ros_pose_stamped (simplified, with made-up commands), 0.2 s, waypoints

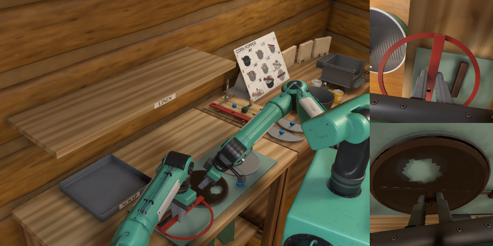R 530 -210 41, 50 7 -87, -14 99 0, 20. L 497 38 101, 0 0 -100, 98 -20 0, 15. Base. Camera 47 826 1010, 41 -75 -52, -87 -49 1
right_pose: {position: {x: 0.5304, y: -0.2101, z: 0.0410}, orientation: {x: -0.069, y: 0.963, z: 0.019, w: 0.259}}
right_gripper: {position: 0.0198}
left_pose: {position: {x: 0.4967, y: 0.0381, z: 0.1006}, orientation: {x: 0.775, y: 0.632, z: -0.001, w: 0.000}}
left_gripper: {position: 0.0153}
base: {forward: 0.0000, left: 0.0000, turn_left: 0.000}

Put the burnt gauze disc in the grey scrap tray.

right_pose: {position: {x: 0.5321, y: -0.2091, z: 0.0706}, orientation: {x: -0.065, y: 0.964, z: 0.018, w: 0.256}}
right_gripper: {position: 0.0098}
left_pose: {position: {x: 0.4966, y: 0.0378, z: 0.1011}, orientation: {x: 0.775, y: 0.632, z: 0.000, w: 0.004}}
left_gripper: {position: 0.0084}
base: {forward: -0.0001, left: 0.0001, turn_left: 0.000}
